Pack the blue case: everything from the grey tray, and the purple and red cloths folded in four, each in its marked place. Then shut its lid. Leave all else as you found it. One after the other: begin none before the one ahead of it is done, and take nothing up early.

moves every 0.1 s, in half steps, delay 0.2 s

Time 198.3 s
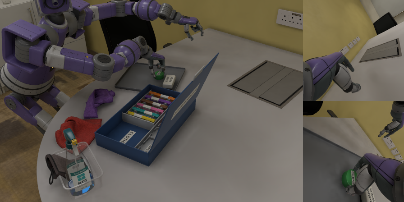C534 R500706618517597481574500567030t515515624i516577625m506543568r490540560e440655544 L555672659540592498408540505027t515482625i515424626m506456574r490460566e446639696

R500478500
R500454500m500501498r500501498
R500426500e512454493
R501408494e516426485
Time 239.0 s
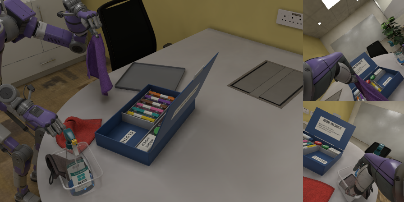C534 R408681466531595502583474451037t515511625i515583626m506543574r490540566e299639460 L433630570538582457445558561000t515462626i516447626m506455563r490457556e392668643

hold
hold
hold
hold
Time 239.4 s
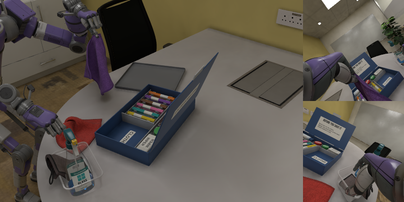C534 R408681466531595502583474451037t515511625i515583626m506543574r490540566e299639460 L433630570538582457445558561000t515462626i516447626m506455563r490457556e392668643

hold
hold
hold
hold
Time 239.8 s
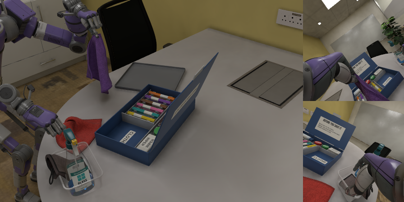C534 R408681466531595502583474451037t515511625i515583626m506543574r490540566e299639460 L433630570538582457445558561000t515462626i516447626m506455563r490457556e392668643

hold
hold
hold
hold
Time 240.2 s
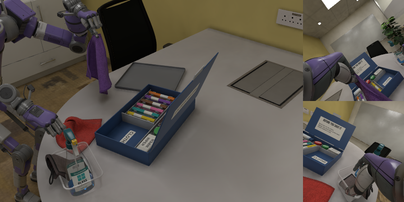C534 R408681466531595502583474451037t515511625i515583626m506543574r490540566e299639460 L433630570538582457445558561000t515462626i516447626m506455563r490457556e392668643

hold
hold
hold
hold
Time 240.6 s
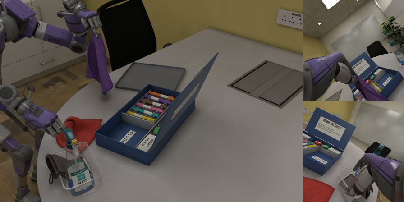C534 R408681466531595502583474451037t515511625i515583626m506543574r490540566e299639460 L433630570538582457445558561000t515462626i516447626m506455563r490457556e392668643

hold
hold
hold
hold
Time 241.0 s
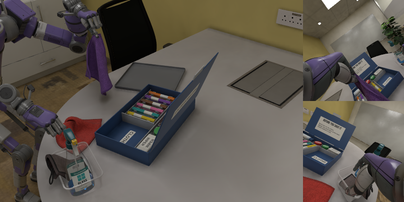C534 R408681466531595502583474451037t515511625i515583626m506543574r490540566e299639460 L433630570538582457445558561000t515462626i516447626m506455563r490457556e392668643

hold
hold
hold
hold
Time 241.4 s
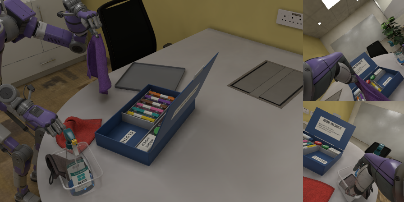C534 R408681466531595502583474451037t515511625i515583626m506543574r490540566e299639460 L433630570538582457445558561000t515462626i516447626m506455563r490457556e392668643

hold
hold
hold
hold
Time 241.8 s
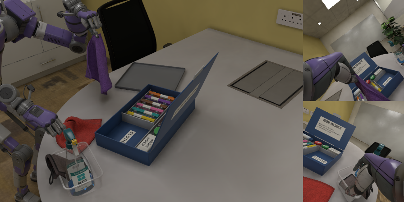C534 R408681466531595502583474451037t515511625i515583626m506543574r490540566e299639460 L433630570538582457445558561000t515462626i516447626m506455563r490457556e392668643

hold
hold
hold
hold
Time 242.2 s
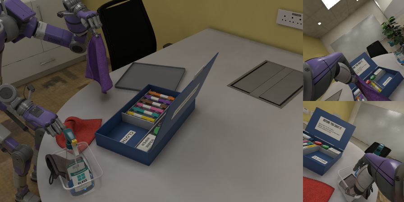C534 R408681466531595502583474451037t515511625i515583626m506543574r490540566e299639460 L433630570538582457445558561000t515462626i516447626m506455563r490457556e392668643

hold
hold
hold
hold
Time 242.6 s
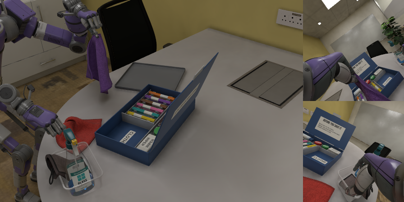C534 R408681466531595502583474451037t515511625i515583626m506543574r490540566e299639460 L433630570538582457445558561000t515462626i516447626m506455563r490457556e392668643

hold
hold
hold
hold
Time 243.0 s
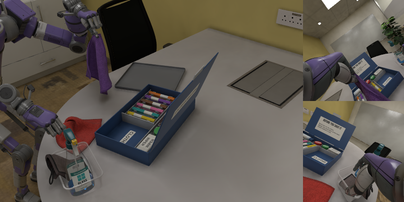C534 R408681466531595502583474451037t515511625i515583626m506543574r490540566e299639460 L433630570538582457445558561000t515462626i516447626m506455563r490457556e392668643

hold
hold
hold
hold
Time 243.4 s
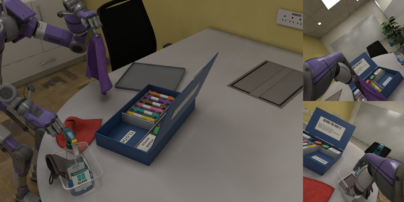C534 R408681466531595502583474451037t515511625i515583626m506543574r490540566e299639460 L433630570538582457445558561000t515462626i516447626m506455563r490457556e392668643

hold
hold
hold
hold
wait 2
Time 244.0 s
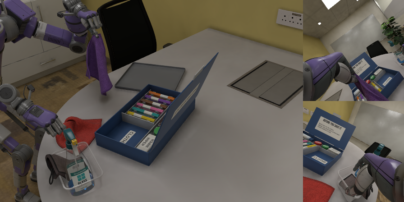C534 R408681466531595502583474451037t515511625i515583626m506543574r490540566e299639460 L433630570538582457445558561000t515462626i516447626m506455563r490457556e392668643

hold
hold
hold
hold
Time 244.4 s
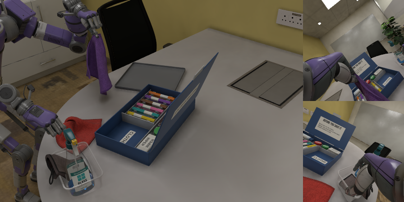C534 R408681466531595502583474451037t515511625i515583626m506543574r490540566e299639460 L433630570538582457445558561000t515462626i516447626m506455563r490457556e392668643

hold
hold
hold
hold
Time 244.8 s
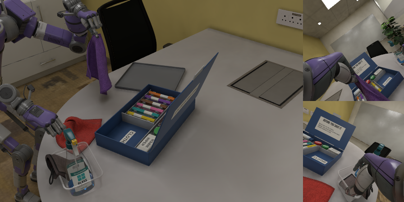C534 R408681466531595502583474451037t515511625i515583626m506543574r490540566e299639460 L433630570538582457445558561000t515462626i516447626m506455563r490457556e392668643

hold
hold
hold
hold
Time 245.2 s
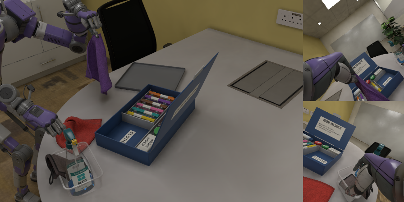C534 R408681466531595502583474451037t515511625i515583626m506543574r490540566e299639460 L433630570538582457445558561000t515462626i516447626m506455563r490457556e392668643

hold
hold
hold
hold
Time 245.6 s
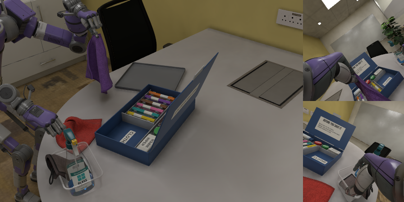C534 R408681466531595502583474451037t515511625i515583626m506543574r490540566e299639460 L433630570538582457445558561000t515462626i516447626m506455563r490457556e392668643

R503496513506496501500
R507494528513492500500t500501500i500499500
R511488545522486498500t500505500i500496500
R514486556526484497500t500502500i500499500
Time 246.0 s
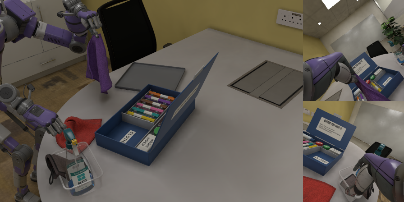C534 R408680468531595505584475451037t515511625i515583626m506543574r490540566e299639460 L433630570538582457445558561000t515462626i516447626m506455563r490457556e392668643

R515484560529482497500t500503500i500498500
R514486563529480497500t500508499i500493499m500500498r500500498
R514486563530480499500t500501500i500498500m500500501r500499500
R516486564530482499500t500507499i500493499m500500499r500500499
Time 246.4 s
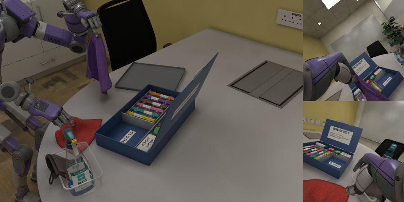C534 R411677480531591526589483458033t515514625i515580626m506543574r490540566e301639460 L433630570538582457445558561000t515462626i516447626m506455563r490457556e392668643

R517486563529482497500t500497500i500502500m500500501r500500501
R516488562529482497500t500499500i500501500
R516488562530482499500e524506504
R514488563530482499500t500500501i500499500e528510506
